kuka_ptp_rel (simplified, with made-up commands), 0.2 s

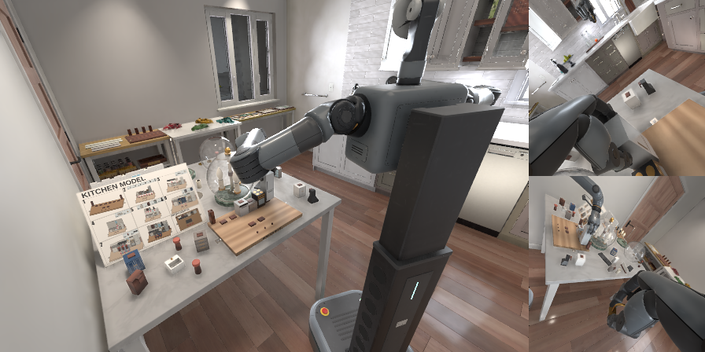R joints 29 83 -18 119 107 -66 -28, 512 -251 1205, 1 0 -100, 42 91 0, 1, tips 17 34 124, 25 59 124, 6 45 64, -14 43 56. L joints -15 69 2 118 94 -63 -51, 424 349 1026, 0 1 -100, -42 91 1, 44, tips 17 -13 124, 26 -73 125, 6 -73 124, -14 -43 57. Torso joints 829. Base. Camera -527 587 1524, 87 -20 -45, -25 -97 -5

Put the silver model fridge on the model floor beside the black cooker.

R: PTP_REL {A1 -0.18, A2 0.13, A3 0.15, A4 0.04, A5 0.13, A6 0.07, A7 -0.10}
R: GRIP(0.1)
L: PTP_REL {A1 0.64, A2 -0.17, A3 -0.23, A4 -1.05, A5 0.62, A6 -0.55, A7 -1.12}
L: GRIP(29.0)
